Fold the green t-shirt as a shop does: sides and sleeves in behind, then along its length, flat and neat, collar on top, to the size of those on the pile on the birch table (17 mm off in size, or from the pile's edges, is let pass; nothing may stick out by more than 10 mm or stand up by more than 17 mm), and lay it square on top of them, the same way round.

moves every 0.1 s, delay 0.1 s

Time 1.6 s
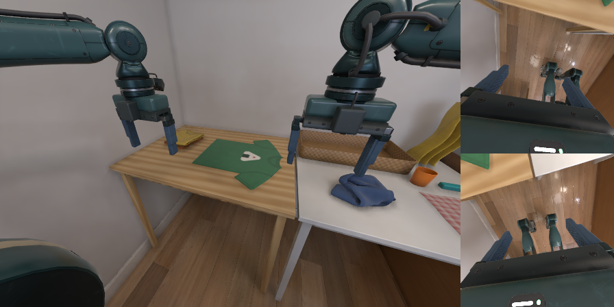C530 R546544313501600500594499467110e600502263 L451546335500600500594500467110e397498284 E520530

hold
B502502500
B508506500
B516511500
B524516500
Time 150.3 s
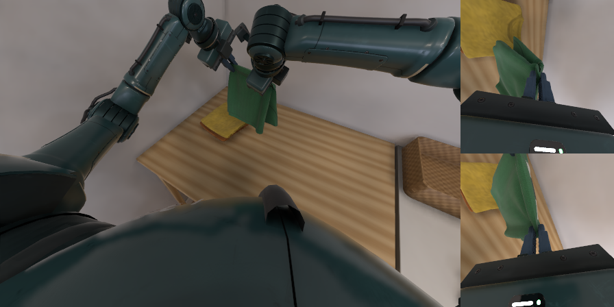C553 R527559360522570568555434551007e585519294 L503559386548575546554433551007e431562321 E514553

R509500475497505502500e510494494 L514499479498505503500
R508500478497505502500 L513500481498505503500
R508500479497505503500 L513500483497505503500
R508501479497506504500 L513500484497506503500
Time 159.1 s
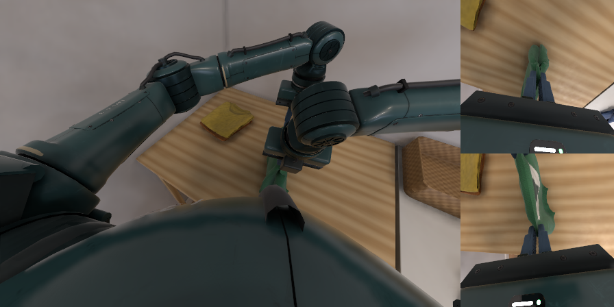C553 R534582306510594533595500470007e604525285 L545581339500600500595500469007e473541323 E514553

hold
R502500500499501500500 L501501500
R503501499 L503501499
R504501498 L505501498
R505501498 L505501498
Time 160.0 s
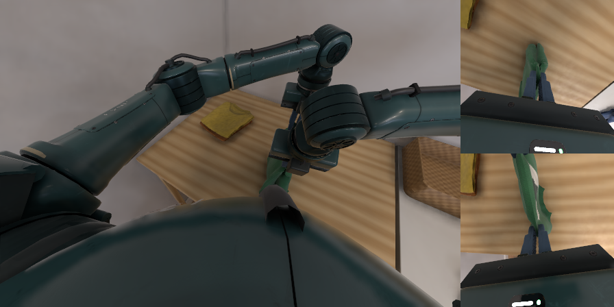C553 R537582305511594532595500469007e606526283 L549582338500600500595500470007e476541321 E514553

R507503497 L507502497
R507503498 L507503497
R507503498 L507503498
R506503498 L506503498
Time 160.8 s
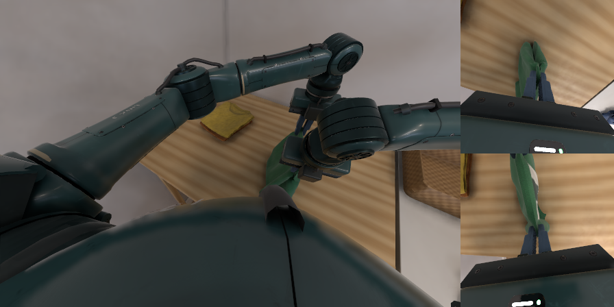C553 R543585303511594532595500469007e612528279 L554585336500600501595500470007e481542319 E514553

R504504499 L503504499
R504504499 L503504499
R503503499 L503503499
R503503499 L503503499
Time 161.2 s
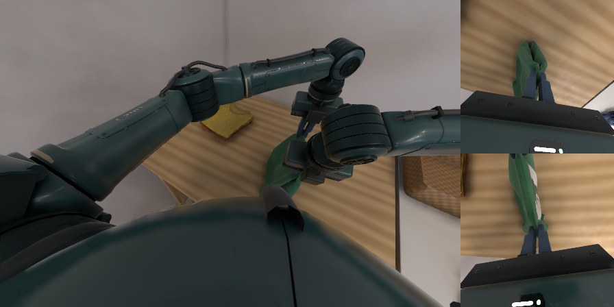C553 R545587302511594532595500469007e614529277 L556587335500600501595500470007e483542318 E514553

R502503499 L503503499
R502503499
L501501500
hold
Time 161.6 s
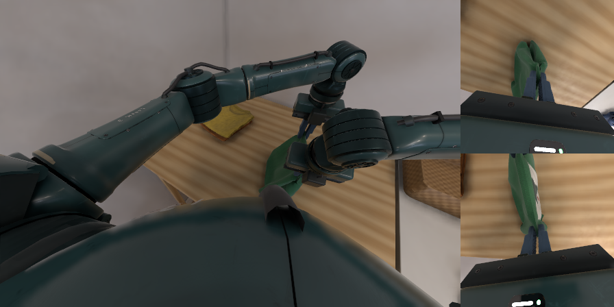C553 R546588302511594532595500469007e615530276 L557588335500600501595500470007e484543317 E514553

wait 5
R498497501 L498497500
R497494501501499500500 L497494501499500500500
R496493501 L496493501
R496493501 L496493501
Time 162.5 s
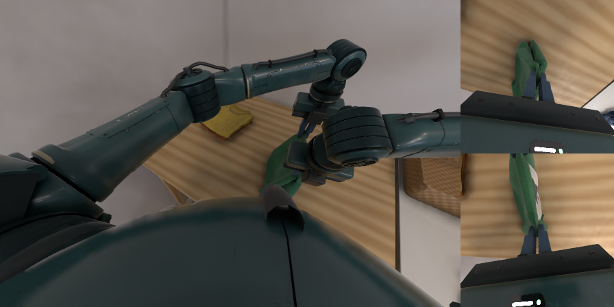C553 R545587302511594533595500469007e615530276 L556587335501600500595500470007e484542318 E514553

R496493502 L496493501
R496493502 L496493501
R496492501 L497493501
R496492501 L496492502
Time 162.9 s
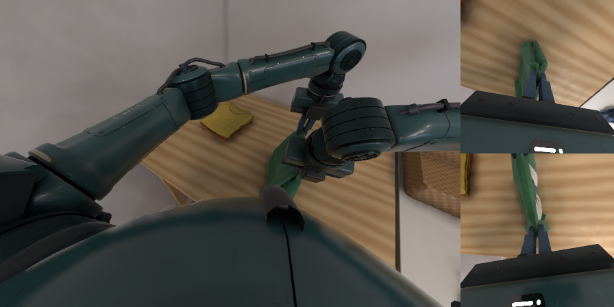C553 R543584303510594533595500470007e613528278 L555584336500600500595499470007e482541318 E514553

R497493501 L496492502
R497493501 L496493501
R496492501e498492502 L497493501
R496492502 L496492501
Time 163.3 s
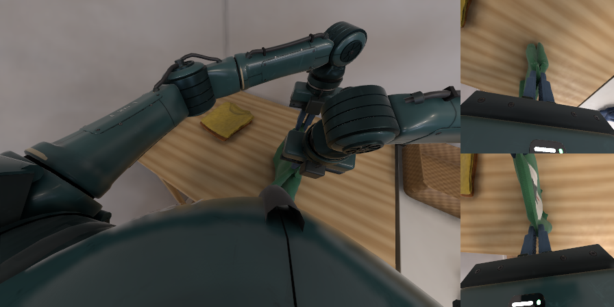C553 R542581303510594533595500470007e612526279 L553580336500600500595500470007e481540319 E514553

R496492501 L496491501
R496491501 L497491501
R497490501 L497491501
R497490501 L496491501
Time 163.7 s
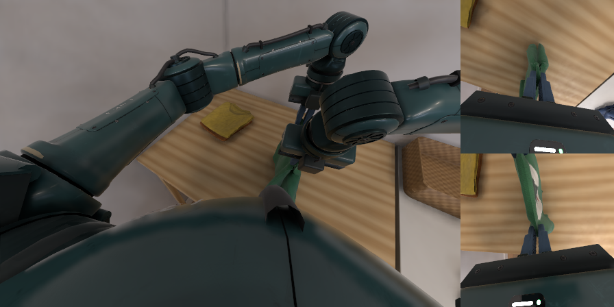C553 R540577303510594533595500470007e610523280 L552577337501600500595499470007e480538320 E514553

R496491501 L496491502
R496491501 L497490502
R497492502 L497491501
R497493501 L497493501
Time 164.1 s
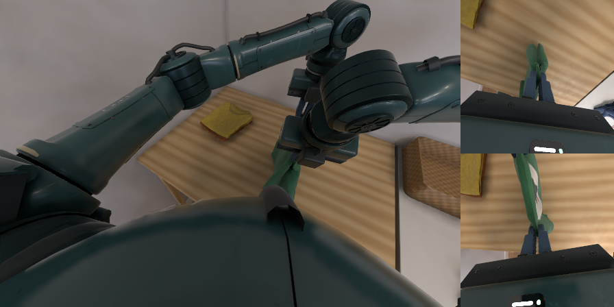C553 R539573304510594533595500470007e608521281 L550573337501600500595499470007e479536320 E514553

R497495501 L497496501
R497498502 L496498501
R497501502 L496501501
R496503501 L496503501e495500503
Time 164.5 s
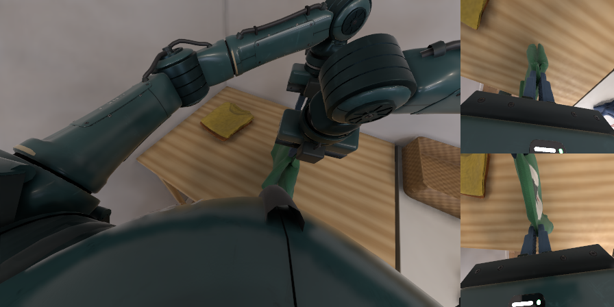C553 R537571305511594533595500470007e607520281 L548570338501600500595499470007e477536321 E514553

R496504501 L497505501e495500502
R497505501 L497505501
R497507501 L497506501
R496507501 L496507501
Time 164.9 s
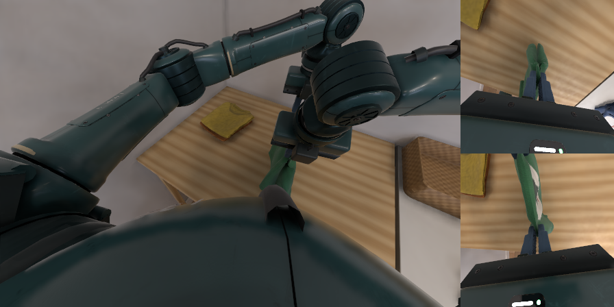C553 R536572305511594533595500470007e606521283 L547572338501600500595499470007e476536322 E514553

R496506501 L496507501
R496505501 L496505502
R496504501 L496504501
R496504502 L495504501
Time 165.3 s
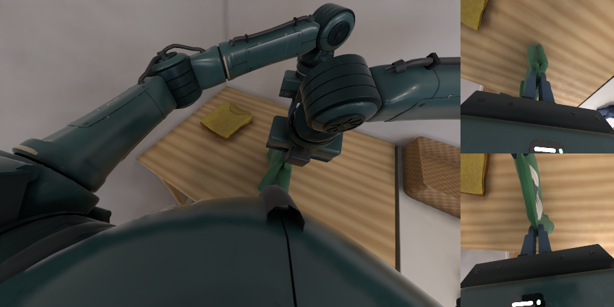C553 R534575305510594533595500470007e604522284 L545575339500600500595500470007e474538322 E514553

R495503502 L495503502
R495503502 L495503502
R495503502 L495503502
R494502502 L495503502
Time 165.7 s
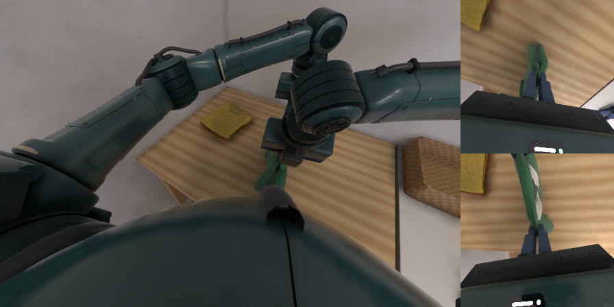C553 R532577306511594533595500470007e602523286 L543577339500600500595499470007e471539323 E514553

R494502502 L494502502
R494502502 L494502502
R494501502 L494501502
R494501502 L493501502
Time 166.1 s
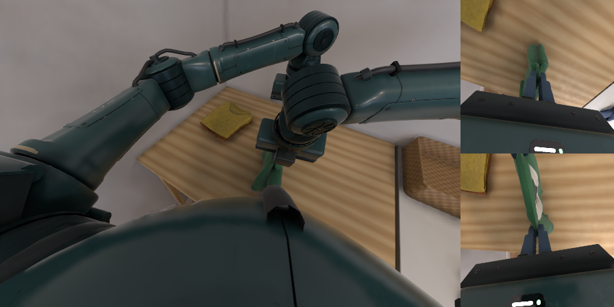C553 R529578307510594533595500470007e599523288 L541578340500600500595499470007e469540324 E514553

R493501502 L493501502
R493501502 L493501502
R493501503 L493500503
R492501503 L492500503
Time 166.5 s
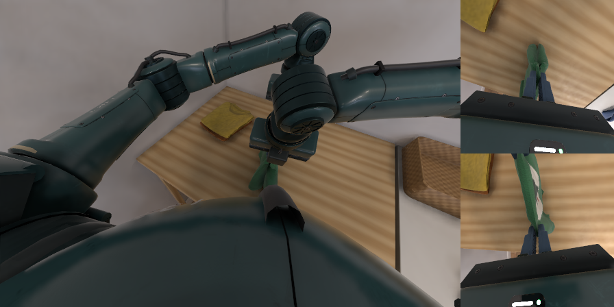C553 R526578308510594533595500470007e596523290 L538578341501600500595499470007e466541324 E514553

R492500503 L492501502
R492500503 L492501502
R492500502e493495503 L491500503
R492500502e493495503 L491500503
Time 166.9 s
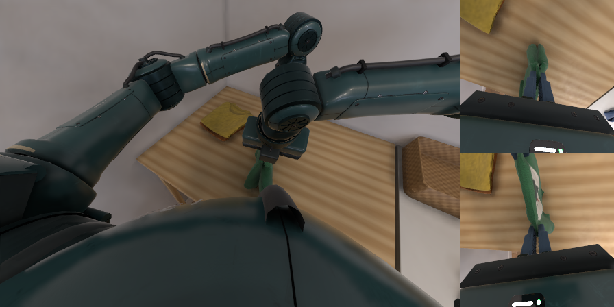C553 R523578309510594533595500470007e593524292 L534578342501600500595499470007e463542325 E514553

R491500503e492499504 L492500503
R491500503 L492500503
R491500503 L492500503
R492499503 L492500503
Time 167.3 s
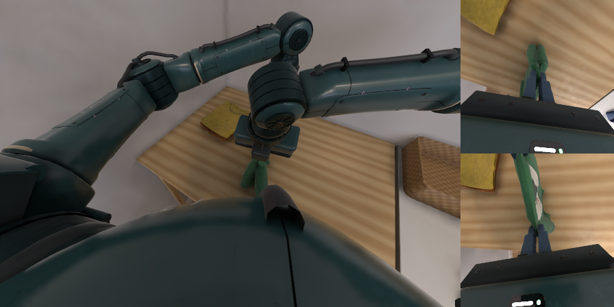C553 R519579310511594533595500470007e589523293 L530579344501600500595499470007e459542326 E514553

L495500502
R499500500
hold
hold
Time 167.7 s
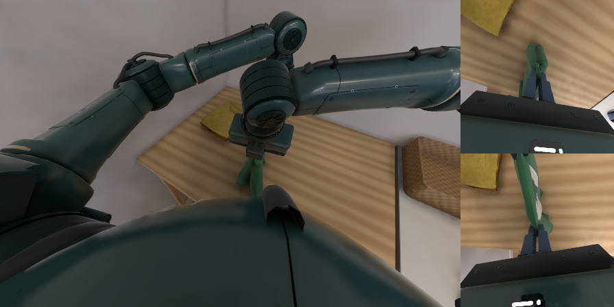C553 R517578311510594533595500470007e587523294 L528579344501600500595499470007e457542326 E514553

hold
hold
hold
hold
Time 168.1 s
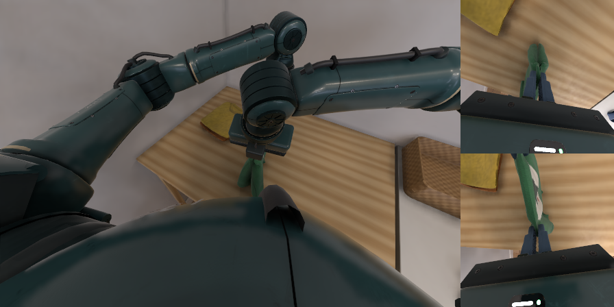C553 R517579311510594533595500470007e587523294 L528579344500600500595499470007e457542326 E514553

hold
hold
hold
hold
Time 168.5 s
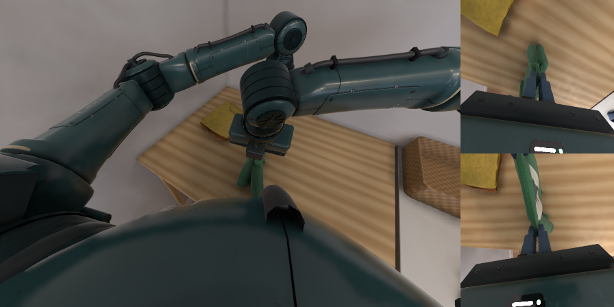C553 R517579311510594533595500470007e587523294 L528579344500600500595499470007e457542326 E514553

hold
hold
hold
R500501500 L501501499
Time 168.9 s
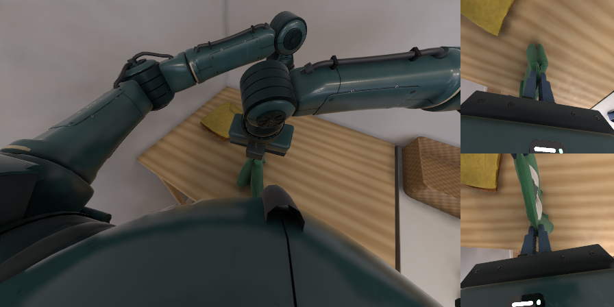C553 R517579311510594533595500470007e587523294 L528579344500600500595499470007e457542326 E514553

R501503500 L501502499
R502504500 L502503499
R503504500 L503503499
R503504499 L503503499
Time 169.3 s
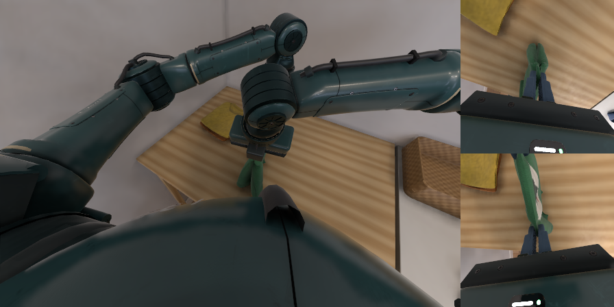C553 R518580311510594533595500470007e587523294 L529579344500600500595499470007e458543326 E514553

R503504498 L503504499
R504504498 L504504499
R505504499 L504504499
R506504499 L505505498
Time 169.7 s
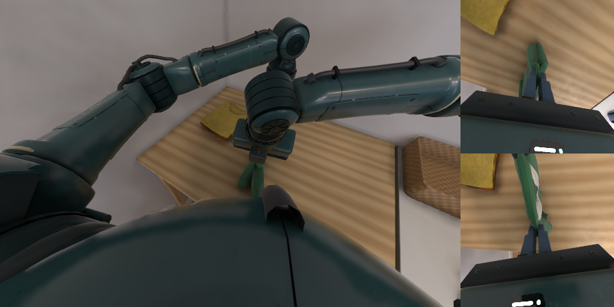C553 R519581310510594533595500470007e589524293 L530581344500600500595500470007e459543326 E514553

R506505498 L506505498
R506505497 L507505498
R506505497 L507505498
R506505498 L505506498
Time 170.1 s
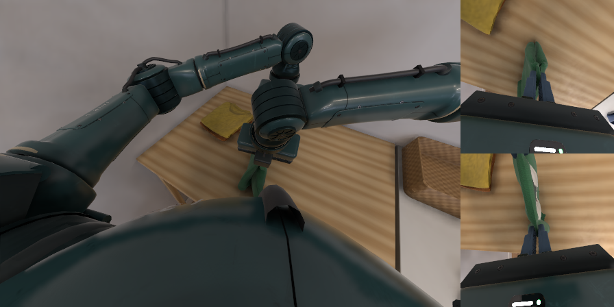C553 R522583310510594533595500470007e591525293 L533583343500600500595499470007e461544325 E514553

R504506499 L504506498
R503506499 L503506499
R503506499 L503505499e502498500
R502506499 L502505499
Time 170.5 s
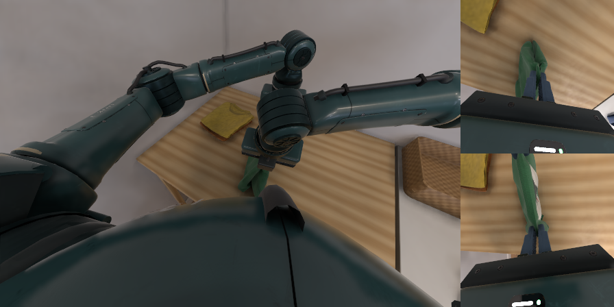C553 R524586309510594533595500470007e593527292 L535586342500600500595500470007e463545325 E514553

R501506500 L501505499
R501505500 L501506500
R501505500 L501505500
hold
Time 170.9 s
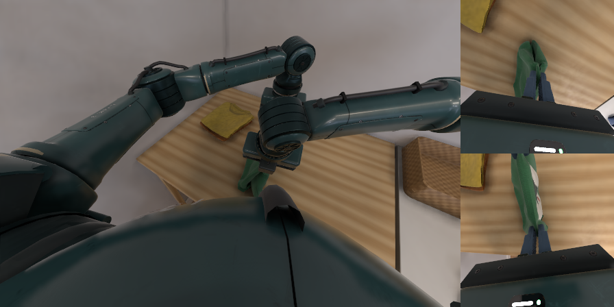C553 R524588309510594533595500470006e594528292 L536588342500600500595500470007e463546325 E514553

L500501500
hold
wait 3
R498500500 L497500501
R495500501499501501500 L494501502
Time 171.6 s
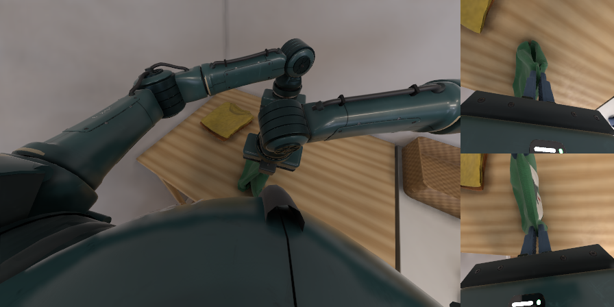C553 R524589309510594533595500470006e594529292 L536589342500600500595500470007e463546325 E514553

R494500502 L493501502
R494501503 L494501502
R493501502 L493501503
R492501502 L492501503
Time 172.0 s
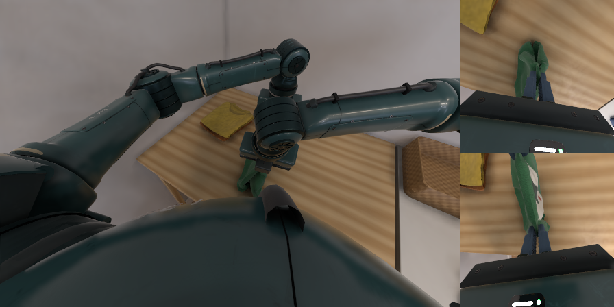C553 R522589310510594532595501469006e592529293 L533589343500600500595499470007e461547325 E514553

R492502503 L492501503
R492502503 L492502503
R492502503 L492502503
R491502503 L492503502
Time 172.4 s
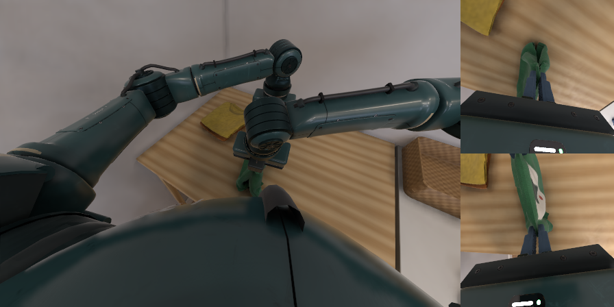C553 R519590311510594532595501469006e588530294 L530590344500600500595499470007e457547325 E514553

R491504503 L491503502
R492504503 L491504503
R492505503 L492505503
R493505503 L492506503
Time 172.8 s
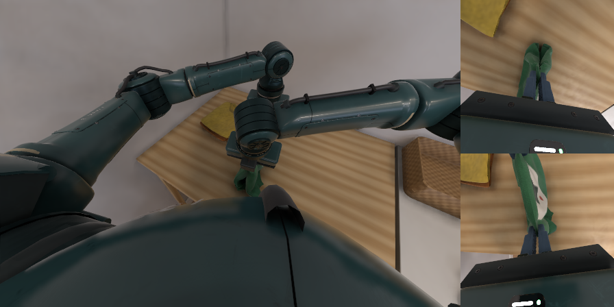C553 R515592312510594532595501469006e585531296 L526591345501600500595499470007e454548326 E514553

R493506502 L493506502
R493506502e493500502 L494506502
R494505502 L494505502e494501500
R495504502 L494504502
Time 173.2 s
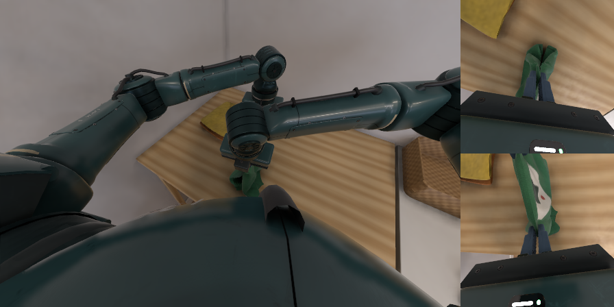C553 R512593313510594532595501469006e581531297 L523593346501600500595499470007e451549326 E514553

R497503501 L497502501501500500500
R499502500
L500500500
hold
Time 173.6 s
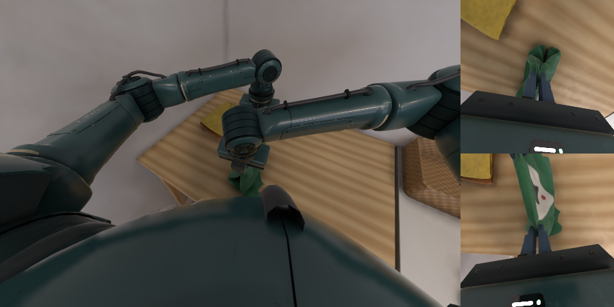C553 R510596313510594532595501469006e580532298 L521595347501600500595500470007e449550326 E514553

hold
R498501501501499499500 L498502501
R495503501 L496503501
R493505501 L494504501
R493505502 L493505501
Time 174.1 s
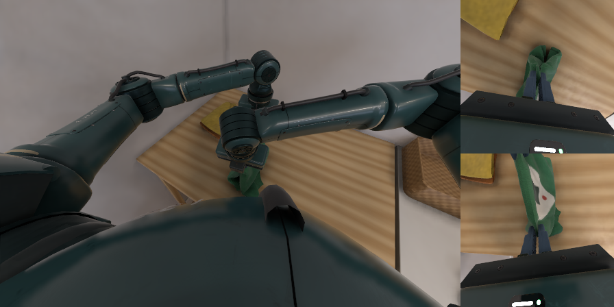C553 R509596314510594533595500470006e578532298 L520596347501600501595500470007e448551326 E514553

R493505502 L492506502
R492506502 L492506502
R491507501 L491506502
R491508501 L491507502
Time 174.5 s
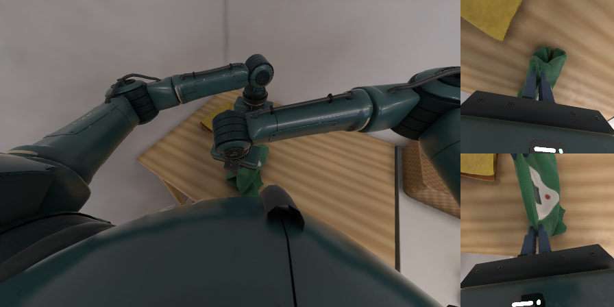C553 R506599314510594533595500470006e575534299 L517598348501600500595500470007e445552325 E514553

R490508502 L490508502
R490508503 L489509502
R490509503 L490509502
R490509502 L490509502
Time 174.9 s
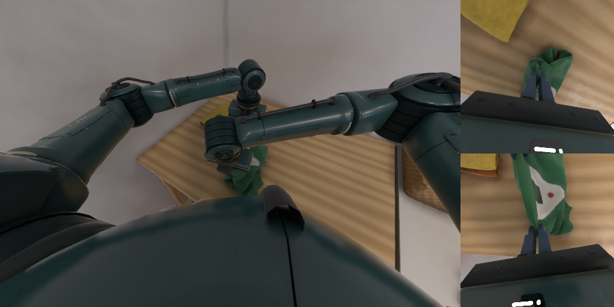C553 R502602315510594533595500470006e570536300 L513602348501600500595500470007e441554325 E514553

R489510502 L489509502
R489510502 L488510502
R489510502 L489510502
R490510503 L490510502
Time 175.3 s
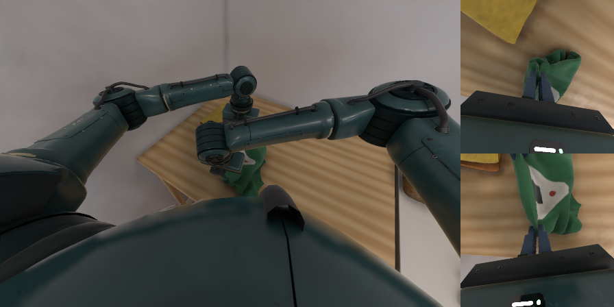C553 R497606316510594533595500470006e565539300 L508606349501600500595500470007e437556324 E514553

R490510502 L490510502
R490510502 L490511502
R490510502 L490510502
R491510502 L491510502
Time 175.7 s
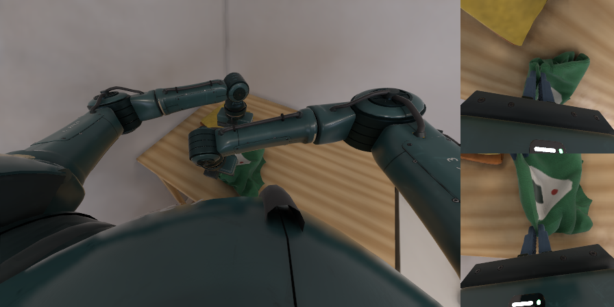C553 R492611317510594533595500470006e560542300 L503611350501600500595500470007e433558322 E514553

R492509501 L492509502
R493509501 L492509502
R493509502 L493508501
R493508502 L494507501
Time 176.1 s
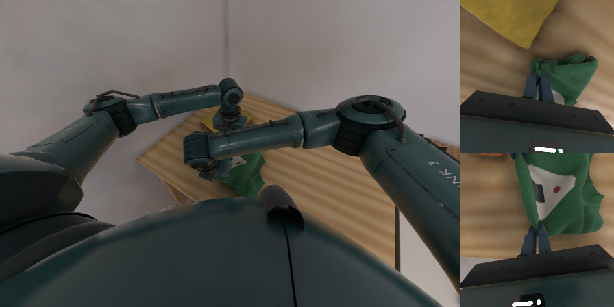C553 R489615317510594533595500470006e557545300 L500615351501600500595500470007e430559321 E514553

R494506501 L494507501
R495505501 L494506501
hold
R500501500 L500501500
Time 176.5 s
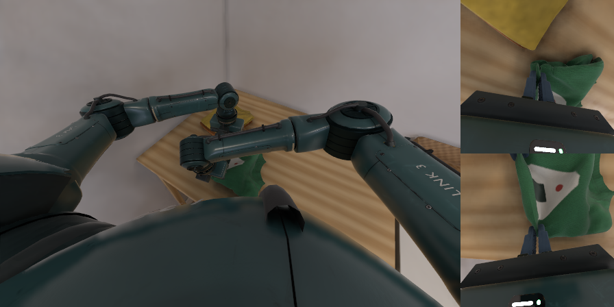C553 R486618318510594533595500470006e554547300 L497618351501600500595500470007e428561320 E514553

hold
L500500500
hold
R500500500500500500519 L500500500500500500519
hold
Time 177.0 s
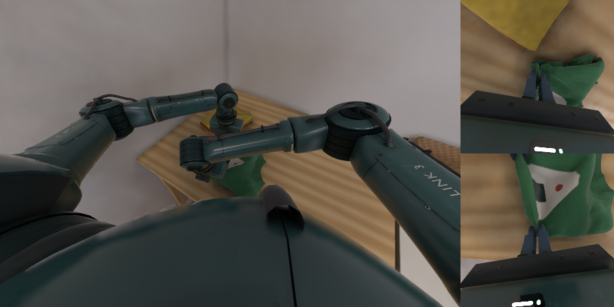C553 R486618318510594533595500470006e554548300 L497618351501600500595500470007e428561320 E514553

hold
hold
L500499500
R499497501 L499497500
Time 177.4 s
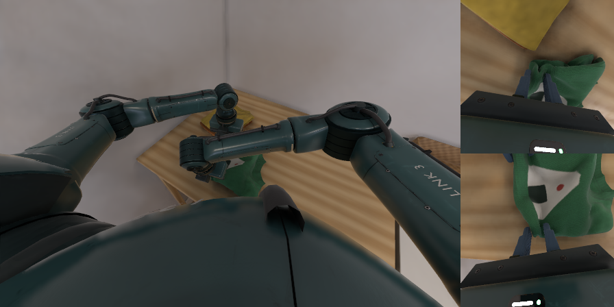C553 R486618318510594533595500470025e554548300 L497618351501600500595500470026e428561320 E514553

R498495501 L499495501
R497493501 L498493501
R497491501500500500503 L498492501
R497490501 L498492500e498493502
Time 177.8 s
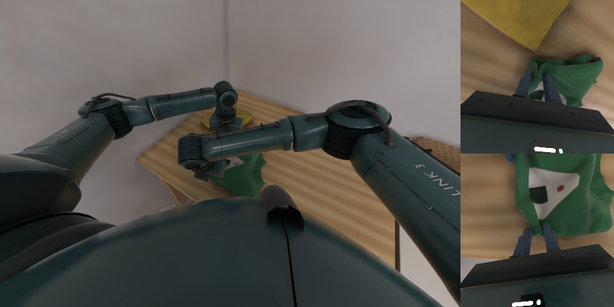C553 R485616318510594533595500470025e553547300 L496616352501600500595500470026e427560320 E514553

R497490501 L498491500499500500503
R498490500 L497490501
R498489500e497490501 L497490501
R498489501e498490501 L498490501
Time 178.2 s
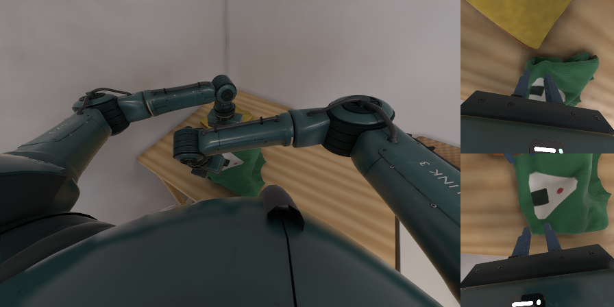C553 R484612319510594533595500470028e553545300 L495612352501600500595499470029e426557321 E514553

R499490501 L499489501
R500491500 L499489501
R500491500500499500503 L499490501
R500492500498495499500 L500491500500504500503
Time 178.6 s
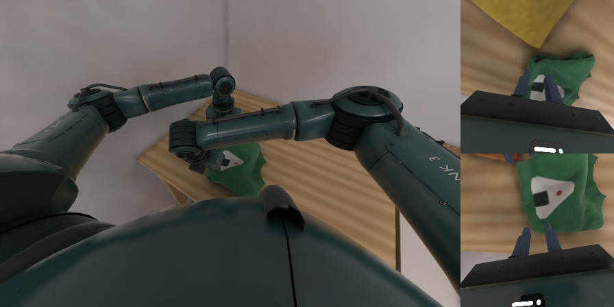C553 R484607319510594533595500470028e552541300 L495607352501600500595499470029e426555321 E514553

R502494500497490499500 L500491500500508501504
R506495500497485499500 L501490500500511501500
R509495499496483498504 L501491501500512500500
R512494498496482498500 L502491500500513500500
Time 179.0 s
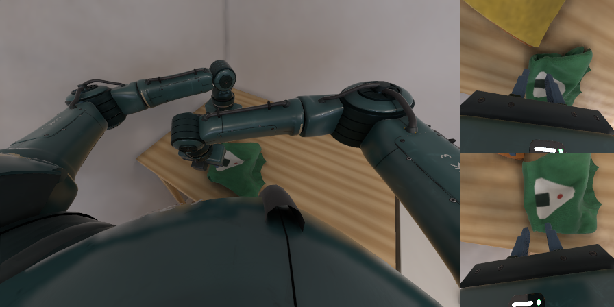C553 R485604319507595531599498484031e556539300 L495603352500600500592500460033e426553322 E514553

R515495497496482498500 L502491500500513500505
R520496496496482498500 L503491500500513500500
R523496496495482498504 L502492501500513500500
R526495496496482498500e531492496 L503492501500513500500
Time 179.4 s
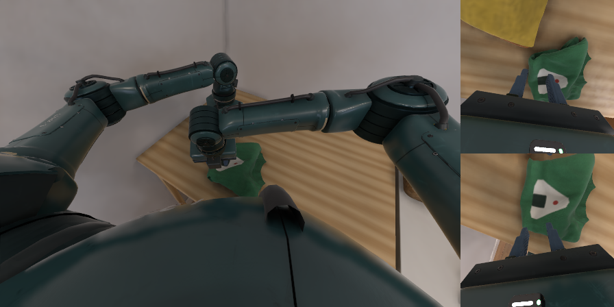C553 R492602318502596527599494512035e565537300 L496599352500600500582500443038e427551323 E514553

R529496495496482498500e532491494 L503492501500513500504e502496501
R532497494496483498500e534493492 L504493500500512500500e503494502
R533497494496484498504 L504494500500512500500
R535497494496484498500 L504494500500512500500
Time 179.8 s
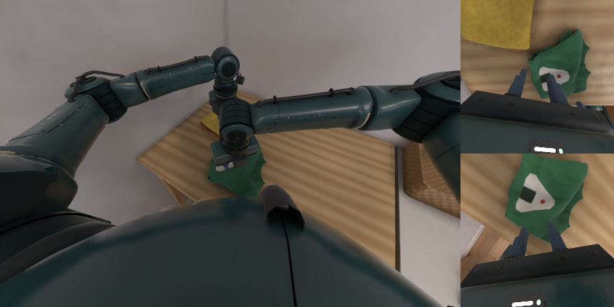C553 R504600316499598521592493538039e579534298 L497596353500600500569500428042e428549323 E514553

R535498493496484498500 L505494500500511500503
R535498493496485498500 L505495500500511500500
R536498494496485498503 L505496500500511500500
R535499494496486498500e531495481 L505497500500510500500
